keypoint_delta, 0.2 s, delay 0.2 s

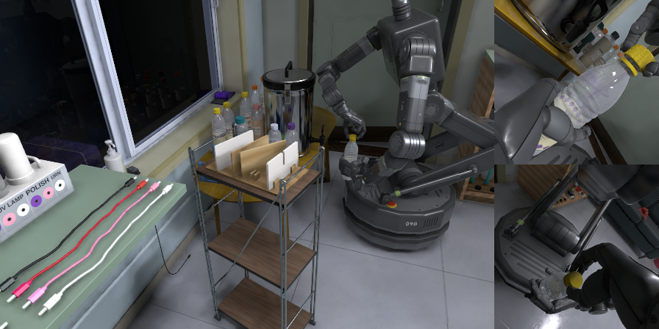R 441 729 1448, -1 100 0, 99 1 -11, 24, tips 14 27 124, 24 66 125, 7 67 125, -10 43 56, -22 41 51. L 456 863 1482, 46 4 89, 89 2 -46, 30, tips 17 -18 125, 24 -71 128, 4 -54 118, -13 -57 119, -28 -89 109. Base. Camera 1278, -3 51 86, 100 6 0

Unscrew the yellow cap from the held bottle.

R500500500516499498485499501t499506499i500498499m500496499r500500500l500500500 L500500500486501507512501493t500492500i500503500m500503498r500501500l502500500
